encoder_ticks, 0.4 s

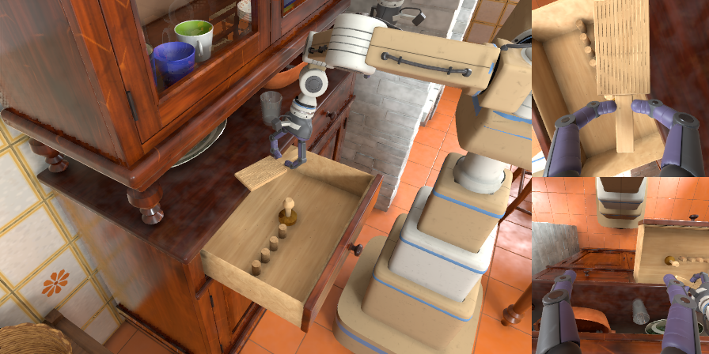R joints 126 -13 -107 80 -71 38 95, 347 8 402, 0 0 -100, 0 100 0, 126, tips 0 -74 146, 0 74 147. L joints 96 14 -124 77 -73 -3 -45, 465 294 201, 12 33 -94, 95 -32 1, 18, tips 0 22 130, 0 -12 131. Torso joints 612. Camera 123 956 885, 37 -61 -70, -86 -51 0
3480,1898,834,2960,1242,2483,3125,126,0,-74,146,0,74,147,3136,2204,638,2923,1214,2013,1539,18,0,22,130,0,-12,131,612

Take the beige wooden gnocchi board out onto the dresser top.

3479,1898,837,2960,1239,2481,3125,126,0,-74,146,0,74,147,3056,2006,533,2510,1309,2131,1216,3,0,5,121,0,14,111,612
